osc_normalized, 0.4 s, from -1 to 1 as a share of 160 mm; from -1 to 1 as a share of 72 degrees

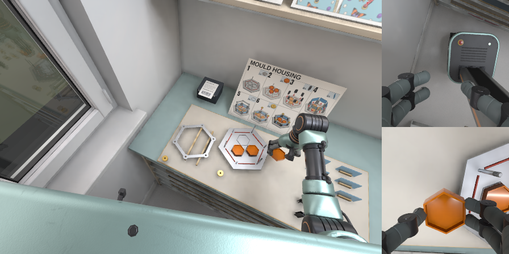R 475 -317 103, 0 1 -100, 20 98 1, 46, tips 0 -32 145, 12 31 146, -12 31 146. L 131 240 107, 0 0 -100, 0 -100 0, 38, tips 0 28 146, 12 -27 147, -12 -27 147. Base. Camera 118 10 826, 51 8 -86, 15 -99 0

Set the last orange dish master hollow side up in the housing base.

[0.340, 0.550, -0.010, -0.004, -0.002, -0.099, 0.51, 0.000, 0.000, 0.000, 0.000, 0.000, 0.000, 0.000, 0.000, 0.000, 0.002, 0.002, -0.001, 0.000, 0.000, 0.000, 0.39, 0.000, 0.000, 0.000, 0.000, 0.000, 0.000, 0.000, 0.000, 0.000, 0.000, 0.000, 0.000]
